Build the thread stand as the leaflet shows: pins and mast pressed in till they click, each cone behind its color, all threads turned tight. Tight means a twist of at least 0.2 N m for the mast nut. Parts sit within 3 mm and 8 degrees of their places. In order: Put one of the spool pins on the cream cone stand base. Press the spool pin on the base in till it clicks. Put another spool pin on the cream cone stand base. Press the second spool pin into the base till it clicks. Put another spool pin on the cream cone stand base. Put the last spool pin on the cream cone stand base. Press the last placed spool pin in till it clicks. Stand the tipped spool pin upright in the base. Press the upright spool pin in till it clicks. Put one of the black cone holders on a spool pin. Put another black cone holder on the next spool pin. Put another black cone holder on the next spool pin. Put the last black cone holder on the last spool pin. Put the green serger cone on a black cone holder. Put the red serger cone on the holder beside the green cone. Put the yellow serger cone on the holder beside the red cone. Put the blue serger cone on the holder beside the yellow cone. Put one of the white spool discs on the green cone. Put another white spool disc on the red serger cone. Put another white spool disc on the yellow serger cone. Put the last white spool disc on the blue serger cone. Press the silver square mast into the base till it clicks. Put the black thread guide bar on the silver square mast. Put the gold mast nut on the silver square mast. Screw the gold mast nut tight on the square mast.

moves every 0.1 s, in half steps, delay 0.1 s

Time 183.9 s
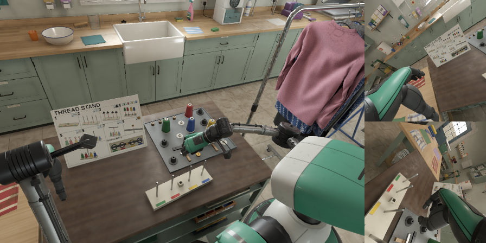C543 R525692404488594532406500465010t515529625i515564626m506544575r490540566l478539559e632667419 L433625326500600501557501418096t515512623i521394624m504394625r487393622l472396602e477642266

R500500498e488526510 L500544500e496548504
Re488526510 L500542500e494546506
Re488524510 L500540500e494544506
Re486524510 L500536500e494542508
Re486526510 L502538500498500500500e494542508
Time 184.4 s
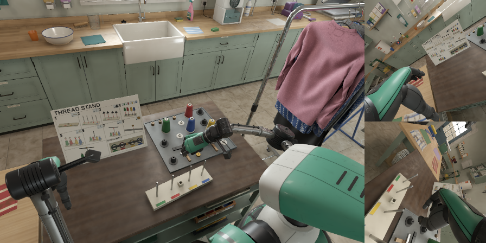C543 R525693404488594532406500465010t515529625i515564626m506544575r490540566l478539559e629674421 L433636326500600501557501418096t515512623i521394624m504394625r487393622l472396602e476655267

Re486526510 L502538500e494542508
Re486524510 L500538500e494542506
Re486522512 L500538502e494542506
R502500500e484526512 L500540500e494546508
Re482528512 L500542500e492548510
